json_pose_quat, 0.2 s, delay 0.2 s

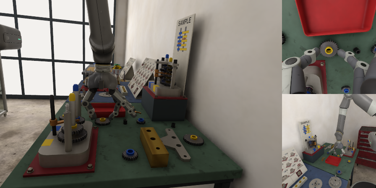R 466 -66 37, 2 -1 -100, 97 -25 2, 48, tips 0 -37 176, 30 125 157, 0 35 178, -30 125 157. Base. Camera 356 -711 300, 37 89 -25, 93 -37 8
{"arm": {"position": [0.466, -0.066, 0.037], "rotation": [0.010, 0.790, 0.613, 0.006], "gripper": 0.048, "thumb": [0.000, -0.037, 0.176], "index": [0.030, 0.125, 0.157], "middle": [0.000, 0.035, 0.178], "ring": [-0.030, 0.125, 0.157]}, "base": [0.000, 0.000, 0.000]}

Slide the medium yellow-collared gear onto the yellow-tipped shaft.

{"arm": {"position": [0.466, -0.066, 0.031], "rotation": [0.011, 0.790, 0.613, 0.007], "gripper": 0.036, "thumb": [0.000, -0.032, 0.176], "middle": [0.000, 0.028, 0.177], "ring": [-0.030, 0.124, 0.158]}}
